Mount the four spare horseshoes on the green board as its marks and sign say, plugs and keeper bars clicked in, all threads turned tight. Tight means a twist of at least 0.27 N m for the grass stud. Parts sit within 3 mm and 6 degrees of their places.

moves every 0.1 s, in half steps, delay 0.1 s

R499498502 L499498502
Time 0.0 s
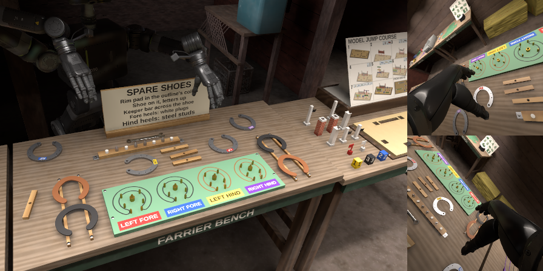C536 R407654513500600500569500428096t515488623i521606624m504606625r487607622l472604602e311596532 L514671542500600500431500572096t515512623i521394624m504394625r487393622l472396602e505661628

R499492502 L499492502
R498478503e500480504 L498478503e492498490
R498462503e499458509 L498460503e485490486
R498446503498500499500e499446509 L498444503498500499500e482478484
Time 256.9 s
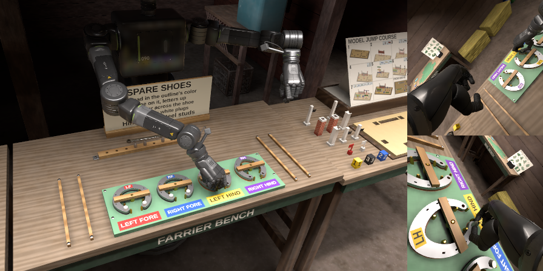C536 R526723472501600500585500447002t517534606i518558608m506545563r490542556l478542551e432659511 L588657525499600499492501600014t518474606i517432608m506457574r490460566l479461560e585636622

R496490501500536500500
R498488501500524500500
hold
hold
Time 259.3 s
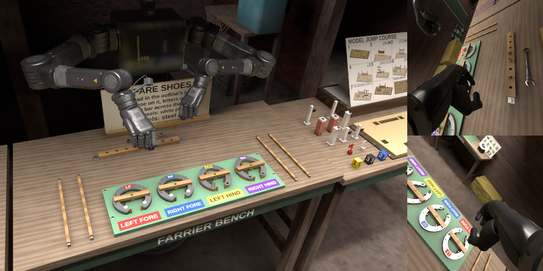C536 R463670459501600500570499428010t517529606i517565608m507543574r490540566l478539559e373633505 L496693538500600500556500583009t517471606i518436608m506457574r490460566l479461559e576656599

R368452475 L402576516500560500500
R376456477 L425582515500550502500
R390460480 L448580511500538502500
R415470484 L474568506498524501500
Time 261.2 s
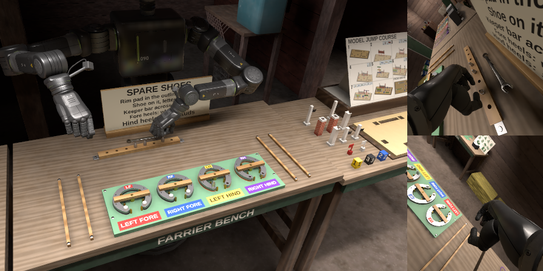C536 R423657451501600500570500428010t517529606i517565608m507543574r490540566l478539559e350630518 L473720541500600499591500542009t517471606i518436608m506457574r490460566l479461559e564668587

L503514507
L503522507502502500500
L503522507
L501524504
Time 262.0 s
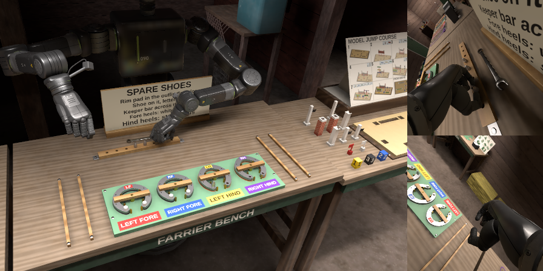C536 R423657451501600500570500428010t517529606i517565608m507543574r490540566l478539559e350630518 L473728542500600500591500541009t517471606i518436608m506457574r490460566l479461559e563672589

hold
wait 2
Lt500495500i500505500
hold
Li501505500
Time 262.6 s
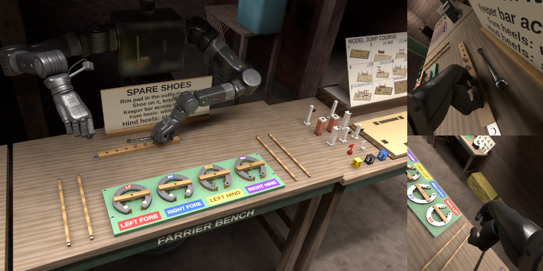C536 R423657451501600500570500428010t517529606i517565608m507543574r490540566l478539559e350630518 L473728542500600500591500541006t517468606i518438608m506457574r490460566l479461559e563672589

Li501505500
Lt500503500i500501500
Lt501500498i500502498m500500499r500500499l500500499
Lt501495497i500504497m500500497r500500497l500500497
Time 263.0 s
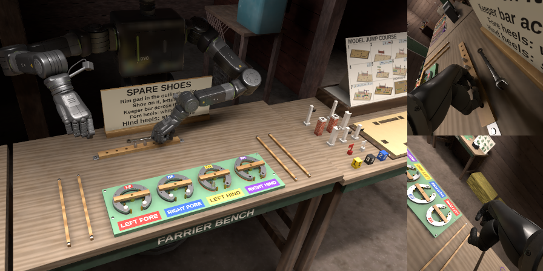C536 R423657451501600500570500428010t517529606i517565608m507543574r490540566l478539559e350630518 L473728542500600500591500541004t517468606i518441608m506457574r490460566l479461559e563672589

Lt501493497i501506496l501500497
Lt500495498m500500497r500500497
Lt500494498i501508497m500500497r500500497l501499498
L500494502m500500497l501499498
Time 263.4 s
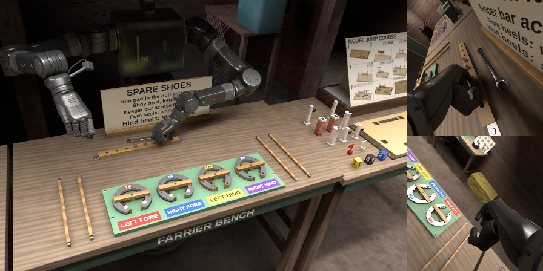C536 R423657451501600500570500428010t517529606i517565608m507543574r490540566l478539559e350630518 L473728542500600500591500541002t518466605i518442607m506457570r490460562l479461556e563672589

L500484502m500500497r500500497l500500498
L501468502t501493497m500500497r500500497l500500498
L501452502
L512440493500494502500m500500497r499499498l500499498
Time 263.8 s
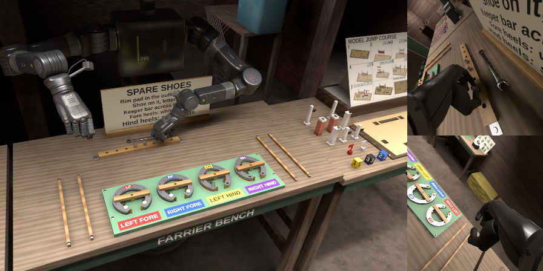C536 R423657451501600500570500428010t517529606i517565608m507543574r490540566l478539559e350630518 L473724542500600500591500541002t517466606i518442608m506457567r491460559l479460553e564671588

L526436477500488500500
L549442456500480500500
L572456437500472500500m500499498r500499499l500499499
L588470422500466500500e525466514
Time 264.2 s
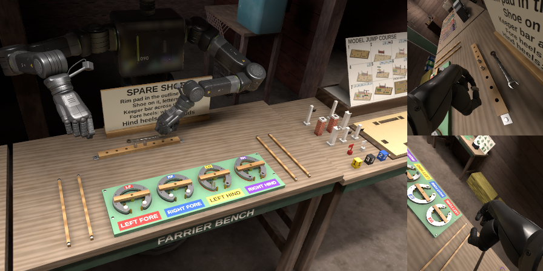C536 R423657451501600500570500428010t517529606i517565608m507543574r490540566l478539559e350630518 L479713536500600500587500550002t518466606i518442608m506457564r490459557l479459552e567665588

L594482415500462500500e520474513
L592492415500458500500m500499500r500499499e512484509
L593498417500454500500e507490506
L591498418500454500500
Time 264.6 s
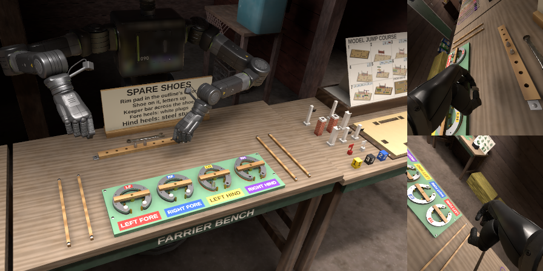C536 R423657451501600500570500428010t517529606i517565608m507543574r490540566l478539559e350630518 L498710519499600501570500571002t518466606i518442608m506455563r490458556l478458551e571660590

L591498418498454500500
L591498417498454500500
L591500417498454500500
L594502415500458498500
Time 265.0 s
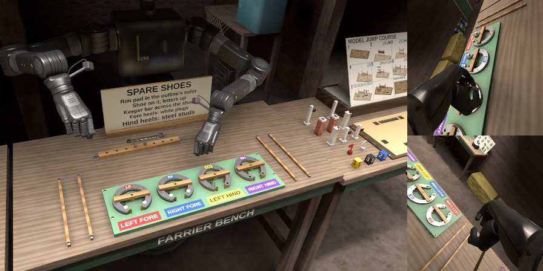C536 R423657451501600500570500428010t517529606i517565608m507543574r490540566l478539559e350630518 L516710502499600500544500590003t518466606i518442608m506455563r490458556l478458551e571659589

L594508415500460498500
L586514421499466498500e476496462
L573524435498472500500e475500465
L555532451498480500500
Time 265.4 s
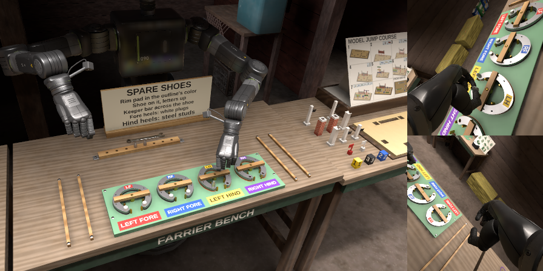C536 R423657451501600500570500428010t517529606i517565608m507543574r490540566l478539559e350630518 L534713485499600501519499598003t518466606i518442608m506455563r490458556l478458551e567659583

L533538473498488500500
L515532487499492498500
L505516497
hold
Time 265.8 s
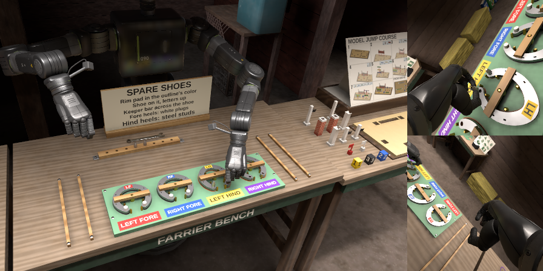C536 R423657451501600500570500428010t517529606i517565608m507543574r490540566l478539559e350630518 L540719479499600501510500599003t518466606i518442608m506455563r490458556l478458551e562661579

hold
L501508504
L503518505499500498500
L503520503
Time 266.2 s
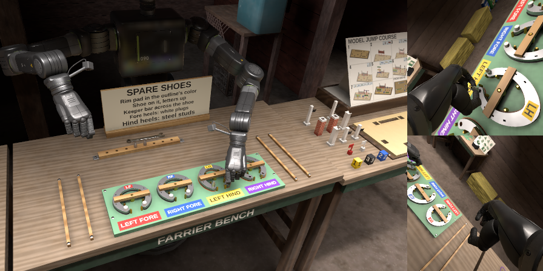C536 R423657451501600500570500428010t517529606i517565608m507543574r490540566l478539559e350630518 L540721479500600500510500600003t518466606i518442608m506455563r490458556l478458551e562661579

L501514502
L501510502
L501510502500504500500
L500508502500516500500
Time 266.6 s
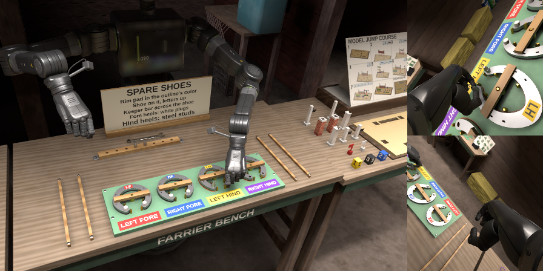C536 R423656451501600500570500428010t517529606i517565608m507543574r490540566l478539559e350630518 L541723479501600499510501599003t518466606i518442608m506455563r490458556l478458551e561663579

L500506502500528500500
L500506502500536500500
L500504502502538500500
L500504502502538500500
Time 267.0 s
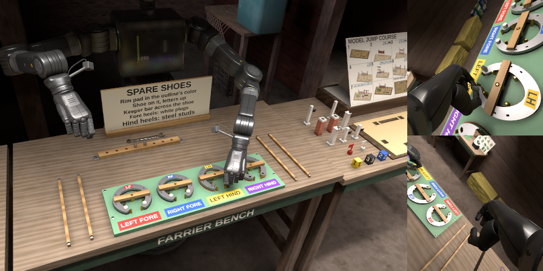C536 R423657451501600500570500428010t517529606i517565608m507543574r490540566l478539559e350630518 L541723479501600499529501596003t518466606i518442608m506455563r490458556l478458551e561663578

L500502502502538500500
L499498504500538500500
L499494504500536500500
L499492504500524500500
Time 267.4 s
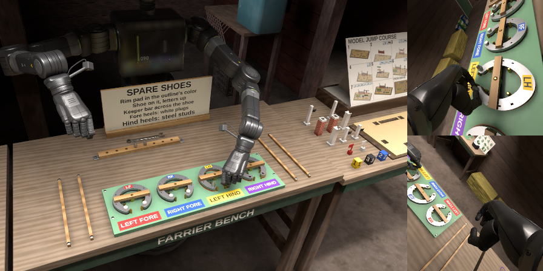C536 R423657451501600500570500428010t517529606i517565608m507543574r490540566l478539559e350630518 L540723479501600500552500585003t518466606i518442608m506455563r490458556l478458551e558663575

hold
hold
hold
L501496502t499493497i502508495r500499499
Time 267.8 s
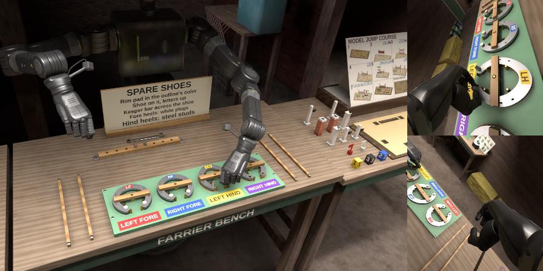C536 R423657451501600500570500428010t517529606i517565608m507543574r490540566l478539559e350630518 L540723479501600500558500581003t518466606i518442608m506455563r490458556l478458551e557663574

hold
hold
L502496500
L504496499
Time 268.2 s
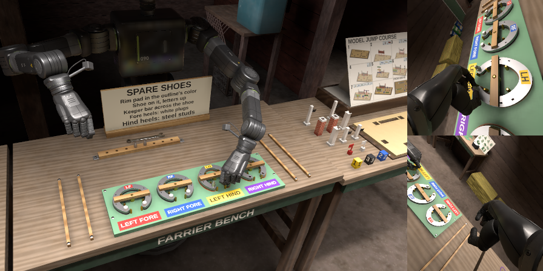C536 R423657451501600500570500428010t517529606i517565608m507543574r490540566l478539559e350630518 L540723479501600500558500581002t517466606i519442608m506455563r490457556l478458551e557663574

L504502499
L504506501
L503510503
hold
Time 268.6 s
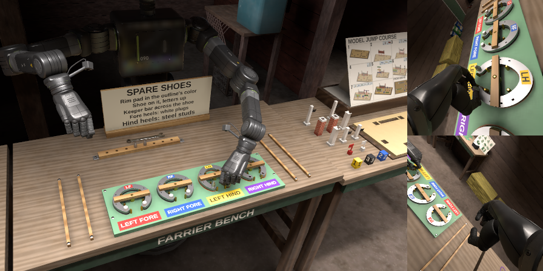C536 R423656451501600500570500428010t517529606i517565608m507543574r490540566l478539559e350630518 L540723478500600499558500581002t517466606i519443607m506455563r490457556l478458551e556663573

L503502503
L503494503
L503492503500502500500
hold
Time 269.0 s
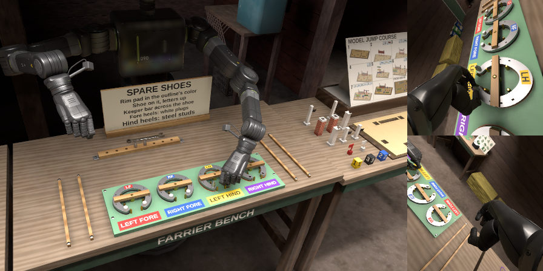C536 R423657451501600500570500428010t517529606i517565608m507543574r490540566l478539559e350630518 L540723478501600500558500581002t517466606i519442608m506455563r490457556l478458551e556663573

hold
Lt500495498i500506497
Lt500498499i500502499
Lt500501500i500499500
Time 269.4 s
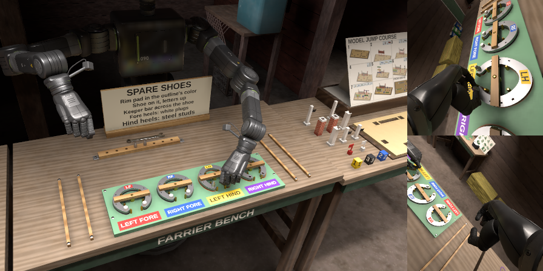C536 R423657451501600500570500428010t517529606i517565608m507543574r490540566l478539559e350630518 L540723478500600499559500581003t517466606i518442608m506455563r490457556l478458551e556663573

Lt500501500
Lt500502500i501498500
Lt500503500i500498499
Lt500505500i500496499
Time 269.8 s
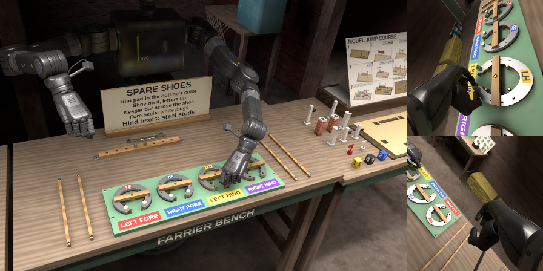C536 R423657451501600500570500428010t517529606i517565608m507543574r490540566l478539559e350630518 L541722478501600499559500581006t517468607i519440608m506455563r490457556l478458551e556663573

Lt500502500i499496500m500501502r500501501l500501501
Lm500501505r500501502l500501504
Lm500502507r500501505l500501503
L501496502i499499500m500501507r500501504l501501506
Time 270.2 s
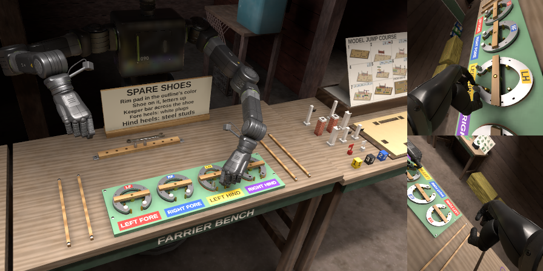C536 R423657451501600500570500428010t517529606i517565608m507543574r490540566l478539559e350630518 L541722478500600499559500581010t517471607i518436608m506456566r490458557l478459553e556663573

L501488502m500500506r500501506
L500474502r500501505l501501504e508484500
L497458505r500501504
L492442508m500500501
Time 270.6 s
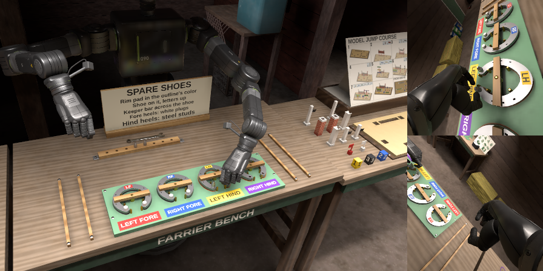C536 R423657451501600500570500428010t517529606i517565608m507543574r490540566l478539559e350630518 L541719478500600499559500581010t517471607i517435608m506457573r490460564l479461559e557661573

L473434520
L450432531
L419444549
L396458560e525486524
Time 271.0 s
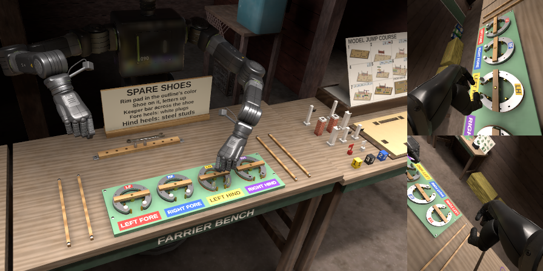C536 R423657451501600500570500428010t517529606i517565608m507543574r490540566l478539559e350630518 L533707482501600499559500581010t517471607i517435608m506457574r490460565l479461559e562657576

L382476567e517492516
L377486570e506498508
L377498570501510502500e496508499
L379498568501522502500
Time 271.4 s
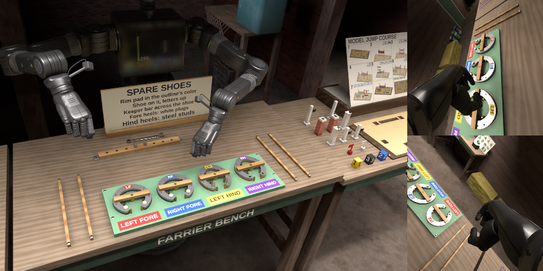C536 R423657451501600500570500428010t517529606i517565608m507543574r490540566l478539559e350631518 L510703495501600499559500581010t517471607i517435608m506457574r490460565l479461559e566655580

L384500565502542500500
L393498561500558500500
L400498559500568500500
L405498556502572500500
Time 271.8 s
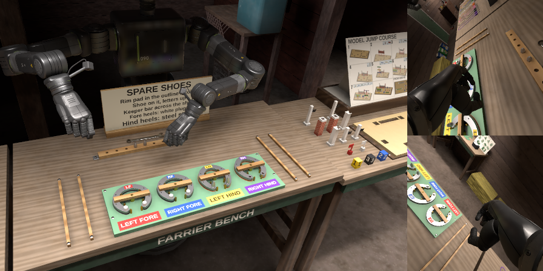C536 R423657451501600500570500428010t517529606i517565608m507543574r490540566l478539559e350630518 L487703508501600499581500558010t517471607i517435608m506457574r490460565l479461559e563657577

L408498552502576500500
L412500551501576502500
L412504551500576502500
L412508551500574500500e427506450
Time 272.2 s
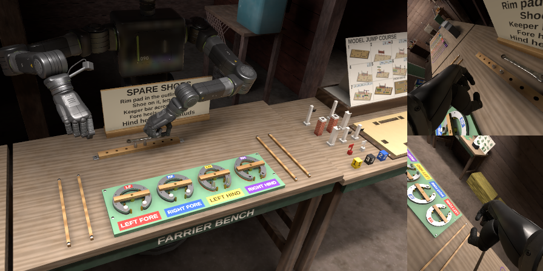C536 R423657451501600500570500428010t517529606i517565608m507543574r490540566l478539559e350630518 L468703518500600500600500510010t517471607i517435608m506457574r490460565l479461559e553659569

L410520551500572500500e417508450
L414534550500570500500
L428552543500560500500
L450560531500548500500
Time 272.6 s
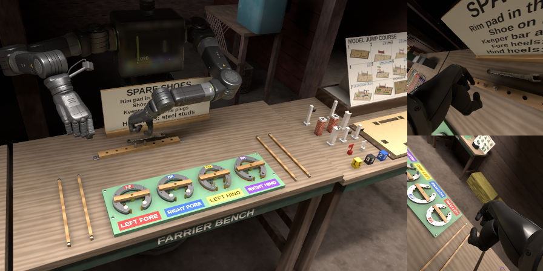C536 R423657451501600500570500428010t517529606i517565608m507543574r490540566l478539559e350630518 L451709528500600500592500461010t517471607i517435608m506457574r490460565l479461559e537661559

L471558518500534500500
L488546509500522502500
L499528506500512500500
hold
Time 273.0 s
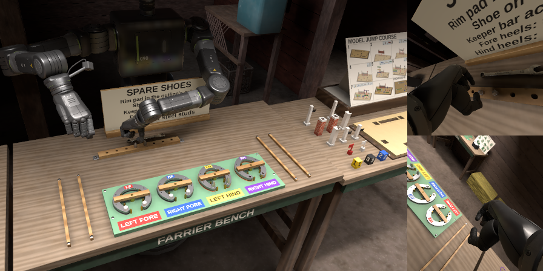C536 R423657451501600500570500428010t517529606i517565608m507543574r490540566l478539559e351630518 L445720531500600500581500442010t517471607i517435608m506457574r490460565l479461559e526667557

hold
hold
L500504500
L500512498500498502500
L499518496
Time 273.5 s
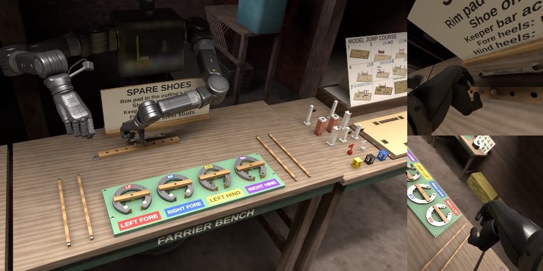C536 R423657451501600500570500428010t517529606i517565608m507543574r490540566l478539559e350630518 L445721531501600500581500441010t517471607i517435608m506457574r490460565l479461559e525667557

L499520496
L499522498
L500524500
L501520502
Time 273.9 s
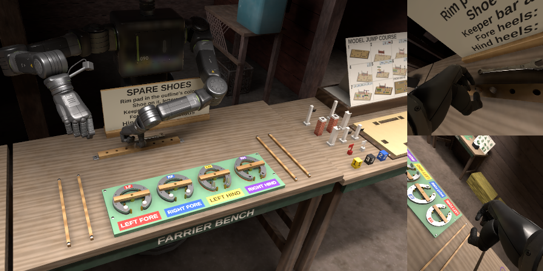C536 R423657451501600500570500428010t517529606i517565608m507543574r490540566l478539559e350630518 L445725529500600500581500442010t517471607i517435608m506457574r490460565l479461559e524670558

L501514504
hold
L501500502
hold
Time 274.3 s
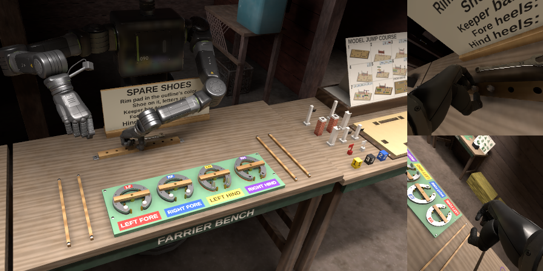C536 R423657451501600500570500428010t517529606i517565608m507543574r490540566l478539559e350630518 L445728529500600500581500442010t517471607i517435608m506457574r490460565l479461559e523671559

hold
Lt500495500i501505500
hold
Li500505500
Li500505500
Li500503500
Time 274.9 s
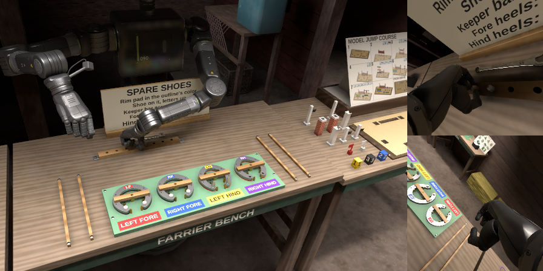C536 R423657451501600500570500428010t517529606i517565608m507543574r490540566l478539559e350630518 L445728529500600500581500442003t517466607i518440608m506457574r490460565l479461559e523671559

Lt500501498i500502498
Lt501497497i501504497m500500497r500499498l500500498
Lt501494496i501506496r500500497
Lm500500497l501500497
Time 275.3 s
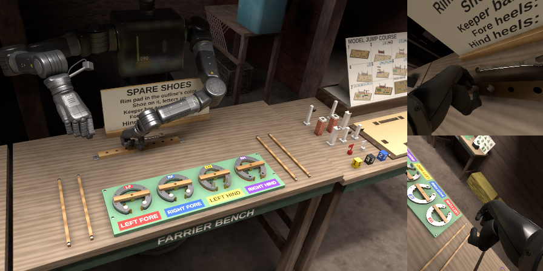C536 R423657451501600500570500428010t517529606i517565608m507543574r490540566l478539559e350630518 L445728529500600500581500442003t517467606i518442607m506457573r490460565l479461559e523671559

Lt500493498i501507497m500500497r500500497
L501492502m500500497r500500497l501499498
L501482502i501508497m500500497l500500498
L501466502498498500500m500500497r500500497l500500498e508480492
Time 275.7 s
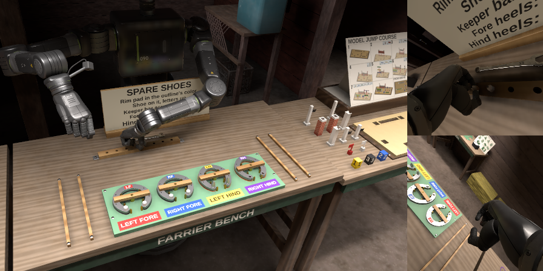C536 R423657451501600500570500428010t517529606i517565608m507543574r490540566l478539559e350630518 L445728529500600500581500442001t517466606i518442608m507457569r491460561l479461556e523671559

L501448502498496500500e513472489
L506432501500488500500t501493497m500500497r499499497l500499498e525468491
L512420501502474500500
L530412495500460500500
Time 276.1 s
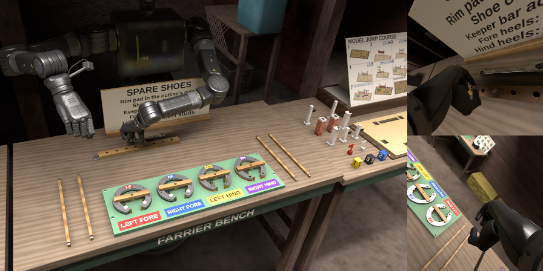C536 R423657451501600500570500428010t517529606i517565608m507543574r490540566l478539559e350630518 L445719529500600499583500445001t517466606i518442608m507456566r490460558l479460553e526667557

L554410490500446502500m500499498r500499499l500499499
L577422485500438502500
L592442482500432502500
L597464479502432500500m500499500r500498499l500499499e592474554
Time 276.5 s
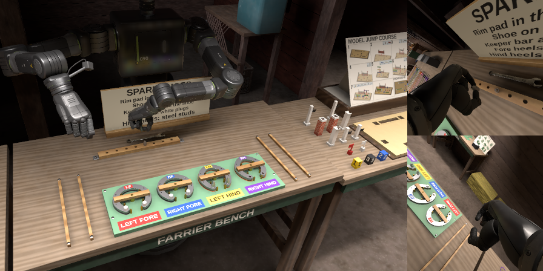C536 R423657451501600500570500428010t517529606i517565608m507543574r490540566l478539559e351630518 L454702527500600499597500476002t517466606i518442608m507456563r490459557l478459552e542660561

L597480479502430500500
L593490479502430500500
L593496481500428500500
L591498480500428500500
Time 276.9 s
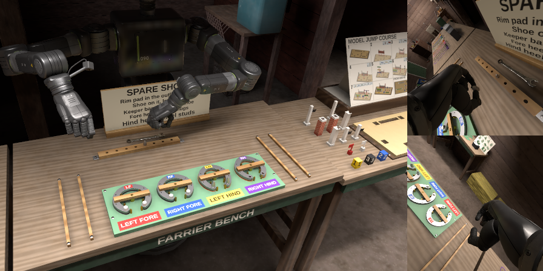C536 R423657451501600500570500428010t517529606i517565608m507543574r490540566l478539559e350630518 L474697522499600500597501524002t517466606i518442608m507455563r490457556l478458551e559656573

L590500482500426500500
L588500482500426500500
L587498481500426500500
L584498483500428500500
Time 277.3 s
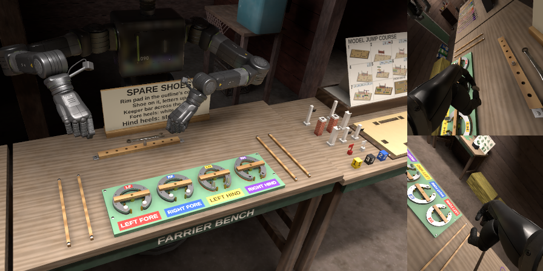C536 R423657451501600500570500428010t517529606i517565608m507543574r490540566l478539559e350630518 L492698518500600499573501568002t517466606i518442608m507455563r490457556l478458551e569655585

L584498483500426500500
L584498483500426500500e513498524
L585498481500426500500e509498516
L585498481500426500500e504500509
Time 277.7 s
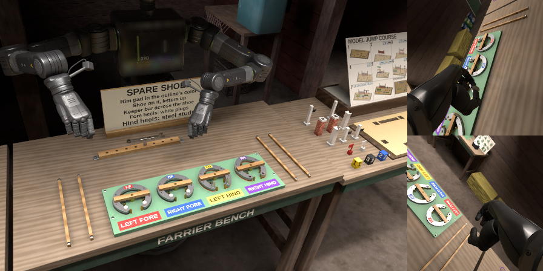C536 R423657451501600500570500428010t517529606i517565608m507543574r490540566l478539559e350630518 L509698514500600499531501595002t517466606i518442608m507455563r490457556l478458551e573655592

L584498483500426500500
L584498483500426500500
L587498481500426500500
L587498481500428500500
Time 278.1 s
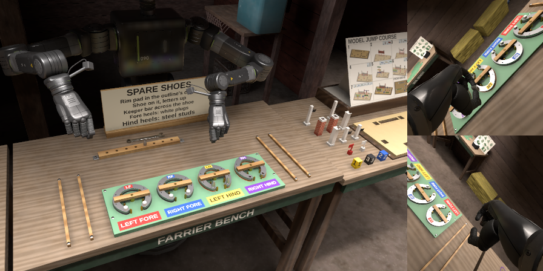C536 R423657451501600500570500428010t517529606i517565608m507543574r490540566l478539559e350630518 L526697510500600499479501598002t517466606i518442608m507455563r490457556l478458551e574656594

L588500482502428500500e490498479
L591500480500426500500i502508495e489496475
L593500479500428500500
L595504479500428500500
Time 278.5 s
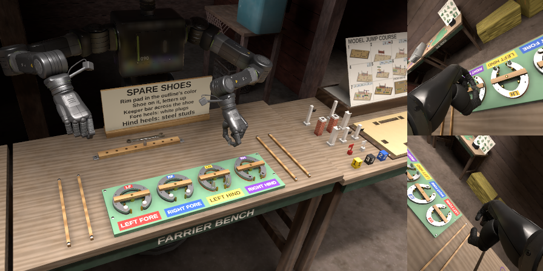C536 R423657451501600500570500428010t517529606i517565608m507543574r490540566l478539559e350631518 L544698505499600499435500576002t517466606i518442608m507455563r490457556l478458551e572656591

L597510479500430498500
L597526479500432498500
L595544479500434500500
L580562484500440500500
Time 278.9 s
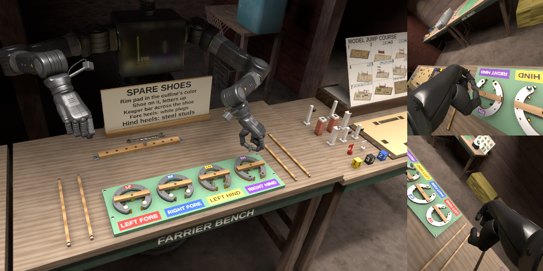C536 R423657451501600500570500428010t517529606i517565608m507543574r490540566l478539559e350631518 L563700501499600500407500536002t517466606i519442608m507455563r490457556l478458551e568657584

L556572488500450498500e460518460
L532572493500462498500e461518464
L517560498498472500500
L506540501498484500500
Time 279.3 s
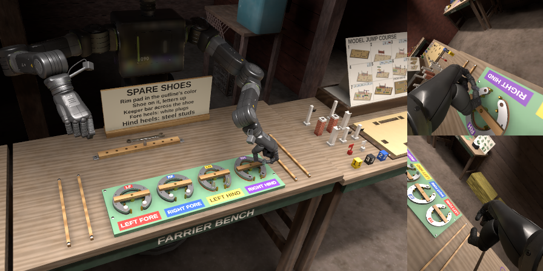C536 R423657451501600500570500428010t517529606i517565608m507543574r490540566l478539559e350631518 L576714498499600500400499500002t517466606i519442608m507455563r490457556l478458551e561661577

L501518502
hold
L500498502500500500500
Lt502494498
